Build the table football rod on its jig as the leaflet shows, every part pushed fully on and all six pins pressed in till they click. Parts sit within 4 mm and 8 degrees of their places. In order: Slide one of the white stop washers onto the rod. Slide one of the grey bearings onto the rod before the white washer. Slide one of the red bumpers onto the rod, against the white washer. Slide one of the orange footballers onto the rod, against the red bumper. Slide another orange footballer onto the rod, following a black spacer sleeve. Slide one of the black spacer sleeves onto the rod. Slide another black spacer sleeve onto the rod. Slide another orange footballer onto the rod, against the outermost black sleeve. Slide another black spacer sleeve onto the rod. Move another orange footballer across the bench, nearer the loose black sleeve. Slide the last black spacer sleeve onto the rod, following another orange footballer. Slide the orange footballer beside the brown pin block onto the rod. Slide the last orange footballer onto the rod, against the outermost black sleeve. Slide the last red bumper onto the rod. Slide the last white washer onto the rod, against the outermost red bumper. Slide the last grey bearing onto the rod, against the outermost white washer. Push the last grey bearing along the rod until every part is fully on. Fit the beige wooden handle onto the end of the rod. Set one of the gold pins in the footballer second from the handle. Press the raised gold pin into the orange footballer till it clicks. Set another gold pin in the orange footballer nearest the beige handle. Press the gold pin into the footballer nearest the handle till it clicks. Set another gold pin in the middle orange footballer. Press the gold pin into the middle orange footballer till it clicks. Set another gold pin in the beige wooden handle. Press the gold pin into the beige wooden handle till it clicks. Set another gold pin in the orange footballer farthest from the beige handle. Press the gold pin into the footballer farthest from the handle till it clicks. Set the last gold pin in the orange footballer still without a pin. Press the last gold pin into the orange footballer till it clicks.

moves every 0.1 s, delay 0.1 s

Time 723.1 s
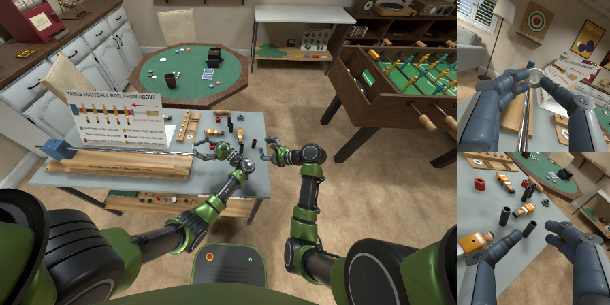C555 R548658371463543582566451556033t500474645i512524646m488525646e563658257 L470652359402482499505467594015t500517645i512486647m488485647e470653276

R542485508486528503500 L565526479484490499500
R527491505491519502500 L557523481480485495500
R514495502 L545519485477484496500
R505498500498504500500 L535515489476484497500
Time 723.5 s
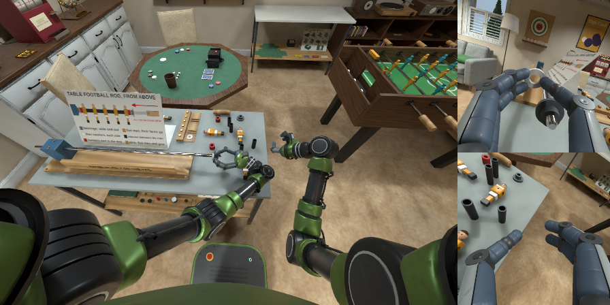C555 R563653374487556582583461540033t500474645i512524646m488525646e565657262 L491660353402480492495485599015t500517645i512486647m488485647e485644283

L528516502482495493500
L525519518492508486500
L517521528501517482500
L509519530505517483500
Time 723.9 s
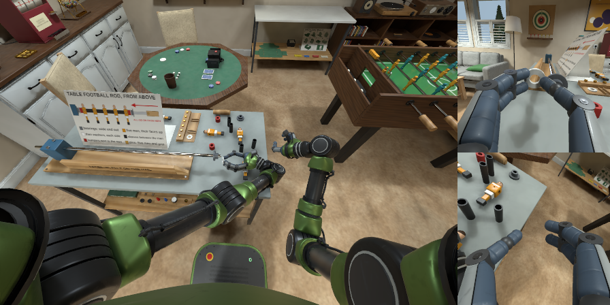C555 R563653374488557581584461539033t500474645i512524646m488525646e564657263 L501667355401487493492505600015t500517645i512486647m488485647e500630292

L502514521505512488500
L499507512
hold
hold
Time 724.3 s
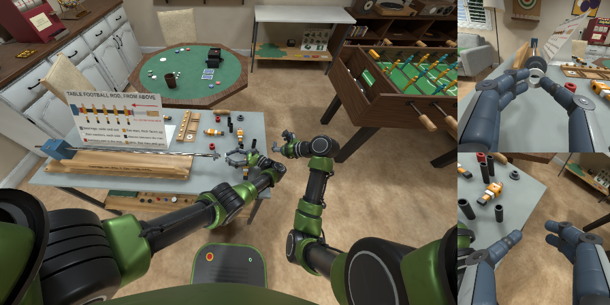C555 R563653374488557581584461539033t500474645i512524646m488525646e565657263 L503671362400500505505500600015t500517645i512486647m488485647e500631292

hold
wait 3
R498499500 L498499499
R497499500 L497499499
hold
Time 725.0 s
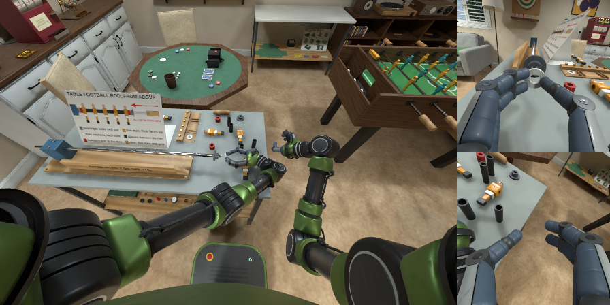C555 R563653374488557581584461539033t500474645i512524646m488525646e565657263 L502671363400500506506500600015t500517645i512486647m488485647e499631292

hold
hold
L493499499
L486499499500501499500
